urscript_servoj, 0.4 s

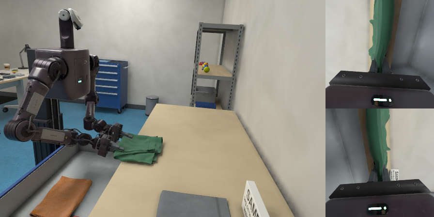R joints -6 42 -69 108 61 -11 -63, 416 -141 824, 97 10 -24, 24 0 97, 10. L joints -9 19 -66 99 61 -8 -79, 415 24 824, 97 -8 -24, -24 0 -97, 10. Torso joints 746. Base. Camera 760 -1202 1417, -12 95 -29, 99 14 6
servoj([-0.0969, 0.7398, -1.2105, 1.8826, 1.0709, -0.1940, -1.0932]) # right
rq_move(232) # right
servoj([-0.1564, 0.3244, -1.1499, 1.7330, 1.0593, -0.1389, -1.3780]) # left
rq_move(232) # left
set_torso([0.746])
set_base([0.000, 0.000, 0.0000])

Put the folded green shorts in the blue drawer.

servoj([-0.0793, 0.8279, -1.2028, 2.0799, 1.0416, -0.4037, -1.1542]) # right
rq_move(243) # right
servoj([-0.1701, 0.3377, -1.1328, 1.9102, 1.0658, -0.3264, -1.5184]) # left
rq_move(242) # left
set_base([0.000, 0.000, 0.0001])
